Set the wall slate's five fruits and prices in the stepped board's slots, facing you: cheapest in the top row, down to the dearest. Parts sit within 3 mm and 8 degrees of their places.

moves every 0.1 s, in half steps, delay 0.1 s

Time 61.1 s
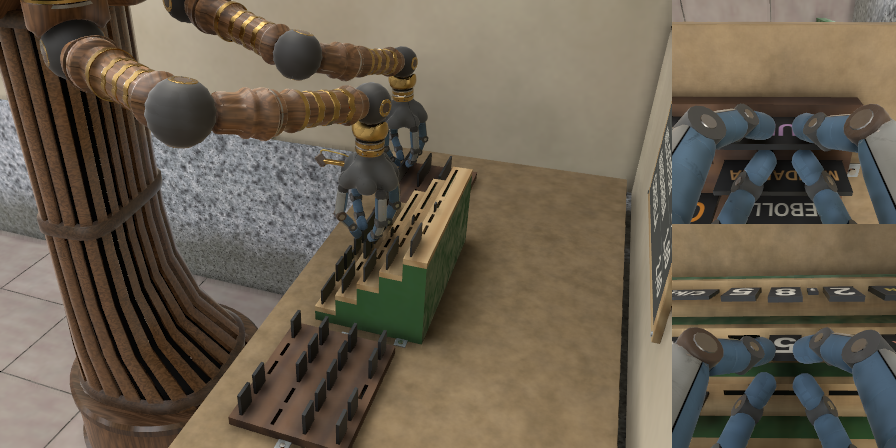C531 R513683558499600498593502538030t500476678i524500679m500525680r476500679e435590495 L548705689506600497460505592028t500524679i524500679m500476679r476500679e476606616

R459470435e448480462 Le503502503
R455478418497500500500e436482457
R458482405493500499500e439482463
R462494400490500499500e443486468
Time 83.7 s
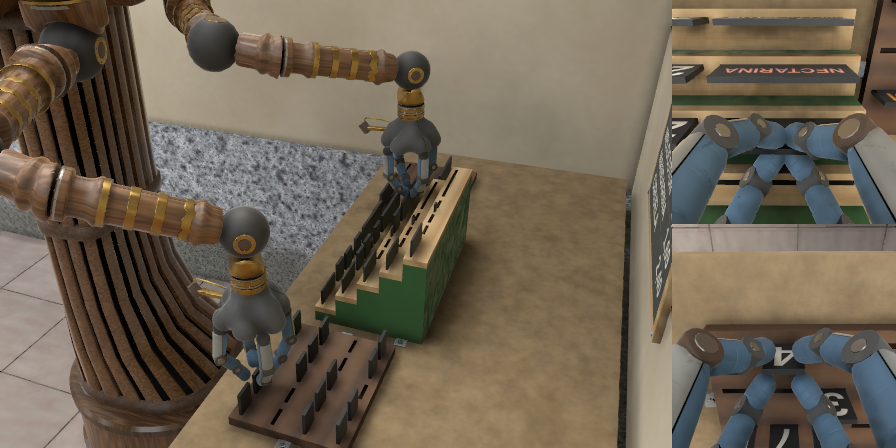C531 R462705474500600500592500539027t500476679i524500679m500523679r476500679e363598472 L541682596503600498461503592006t500513677i512501676m499487676r487499677e436593592

Lt498482488
Lt498482488m508522485
Lt498482488
Lt498482488
Rt500503500i498500500m500498500r502500500 Lt499486491i486495492m504517490r521507486
R500500503t500505500i495500500m500496500r504500500 Lt500495497i495496497m502506497r507504496
R500502503t500505500r504500500 Lt500501500i501500500m500499500r499500500
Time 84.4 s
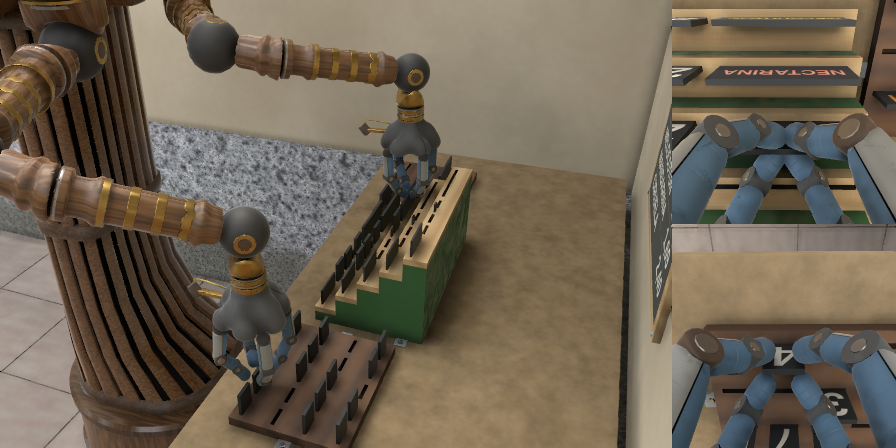C531 R462705474500600500592500539026t500478679i523500679m500523679r477500679e363598472 L541682596504600498461503592007t500513677i512502676m498487676r487499677e436593592

R497504503t500505500i495500500m500495500r505500500 Lt500501500m500499500
R497502503t500505500i495500500m500495500r505500500 Lt500502500i502499500m501498500r499501500
Ri495500500m500495500r505500500 Lt500502500i503499500m501498500r498501500
R500498503t500503499i495500498m500496498r504500498 L500496503t500505500i506499501m501495500r495501500
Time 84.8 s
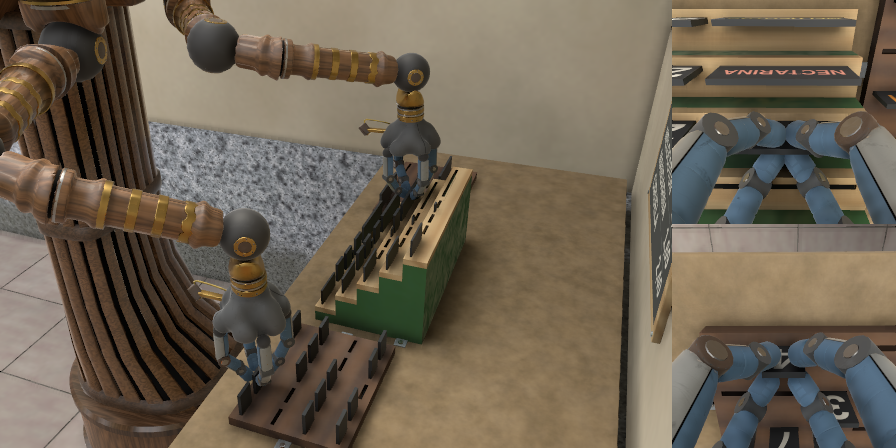C531 R462706474500600500592500539014t500484679i517500679m500518679r482500679e363599472 L541682596504600498461503592011t500516677i514502676m498485677r485498677e435593592

Rt500509494i487500492m500487492r513500492 Lt500507501i509498502m502492501r492502501
Rt500514491i480500487m500480487r520500487 L497494503t500507501m502493502
R497496503t500511493i484501490m501484490r516499490 L497486503t500504501i505499502
R497492503t500512493i483502490m502482489r518497489 L499472504
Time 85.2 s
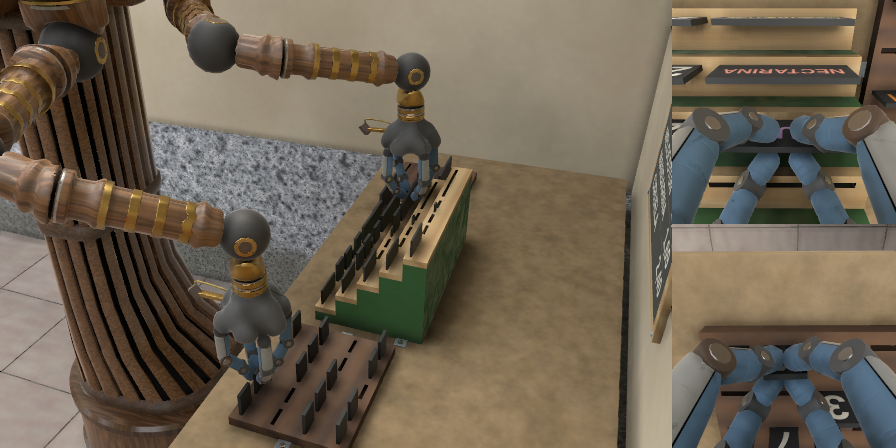C531 R462707474500600500592500539007t500487677i512499676m498514677r486502677e363599472 L541681596503600498461503592026t500523678i522500678m500478678r478500678e435593592

R499482502t500514491i481503487m502479486r521497486 L502462513e510476504
R500470503t500515491i480503487r522496486 L509458524
R499456504m503479486 L520468550
R503446508 L529484576
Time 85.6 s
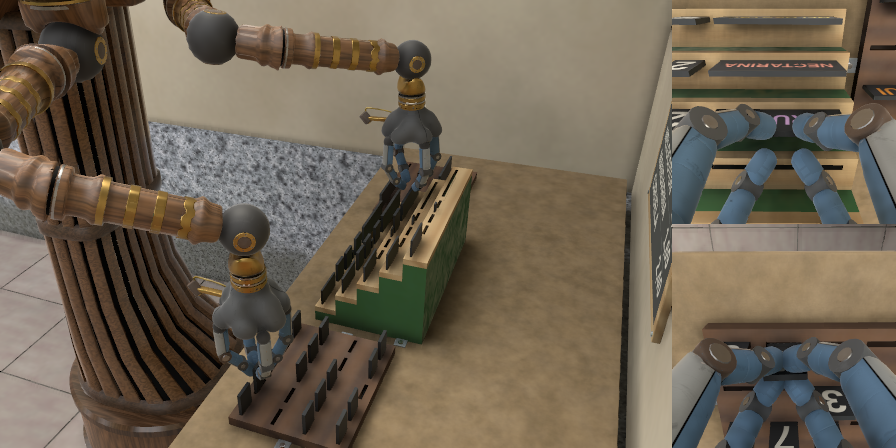C531 R462702474500600500592500539006t500488677i512498676m498513676r486502676e362596472 L542674599504600498461503592027t500524678i523500679m500477679r477500678e438588593

R517442526e521470500 L534502591e549502519
R531446546r521495487e543470500 L537518594498500499500e552506522
R545452564e554478502 L537530594500500497500e551520521
R553456576i481504488m503480487r520494487e564486503 L536540593501500496500e550526525
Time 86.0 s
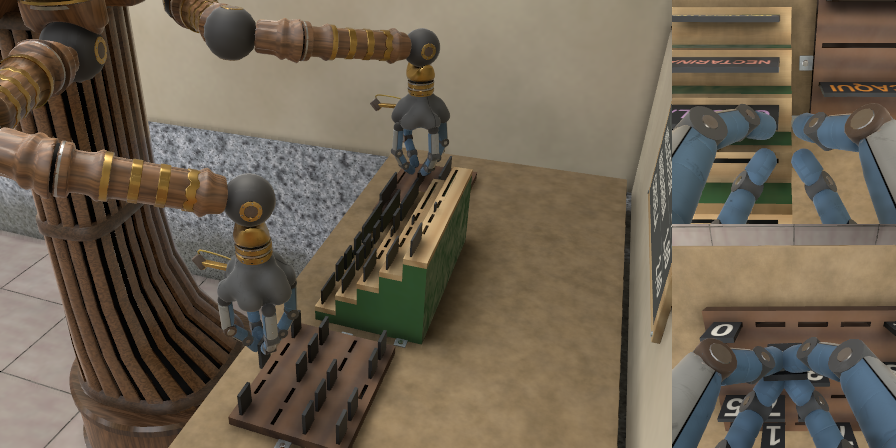C531 R467691481500600500592500539006t500488677i512498676m499513676r487502676e368589472 L551676618504600497461504592027t500524678i523500679m500477679r476500678e449590597

R558460580e570490505 L534550586
R559464581502500501500e580492509 L530558582500500497500
R559468584t500514491i482505488r520493487e580492512 L526568571
R559470584i482505489m504481488e580494514 L521574555
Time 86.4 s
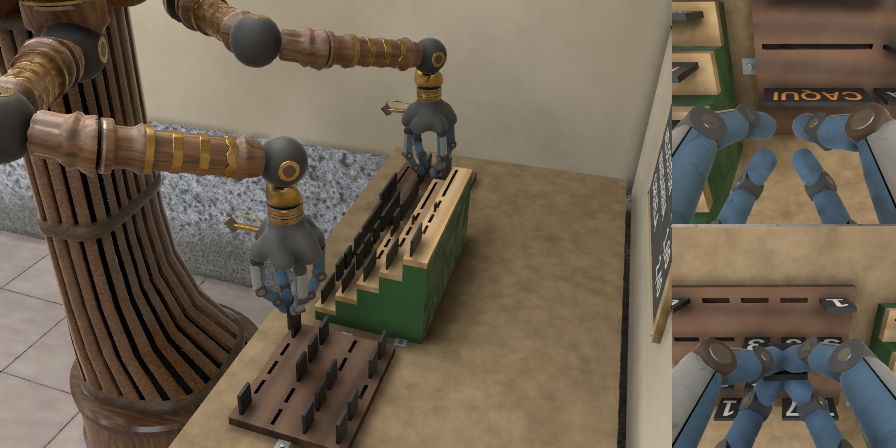C531 R480683497499600500592501539006t500487677i512499676m499513676r486502676e384585473 L558687636506600497461505592027t500524678i523500679m500477679r476500678e460597603

R559474584e581502517 L511572533
R561474582e587500523 L502558515
R559478584e590498528 L498544506
R561478585i483506488r519492487e587498531 L499526502
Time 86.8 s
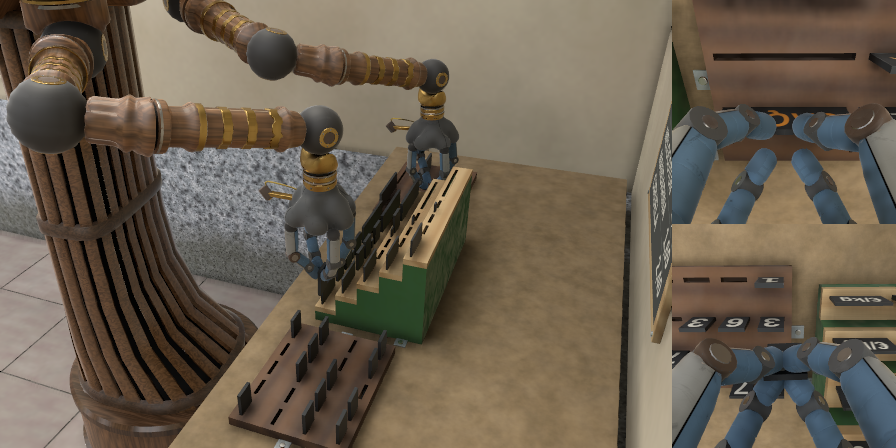C531 R494677515499600500592501539006t500487677i512499676m499513676r486502676e402584478 L561702642506600498461504592027t500524678i523500679m500477679r476500678e463604606

R560480587e584500534 L499512502
R560484587
R562486587498500499500
R562490587t499515491i482506489r520491487e585510548
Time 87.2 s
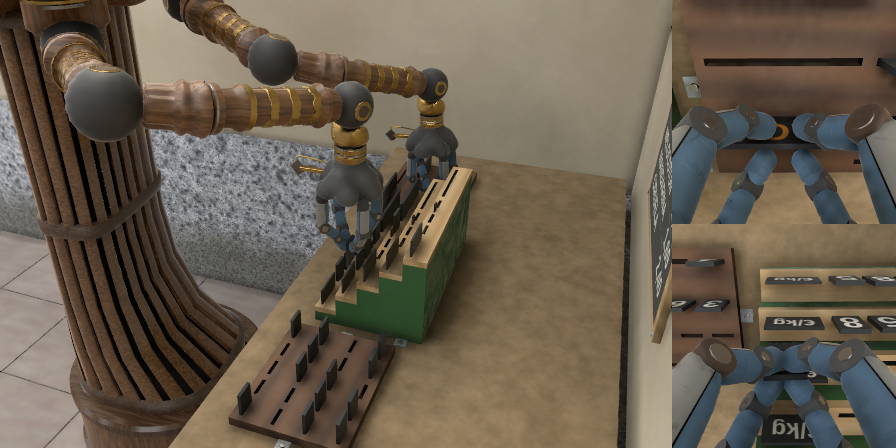C531 R508674533499600500592501539006t500487677i512499676m499513676r487502676e420584486 L561705642506600498461505592027t500524678i523500679m500477679r476500678e463605606

R561494585t499515490i481507488m505480487r521491486e586508554
R558500580e576508553
R546510566e563516547
R533518550t499515490r520490486e545520537
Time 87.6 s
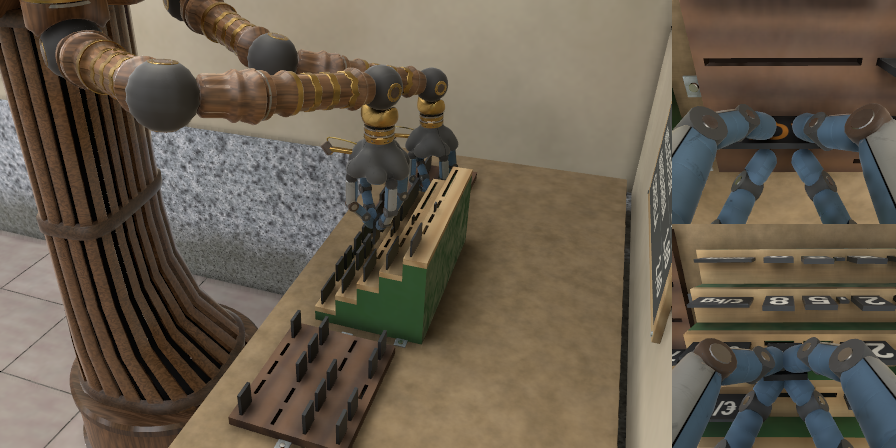C531 R521674551499600499592501539006t500488677i512499676m499513676r487502676e436585497 L561705642506600498461505592027t500524678i523500679m500477679r476500678e463606606

R517520529
R506518511
R500508503t499516490m505479487r521489486
R497502503t499516490i481508487m505479486r522489485
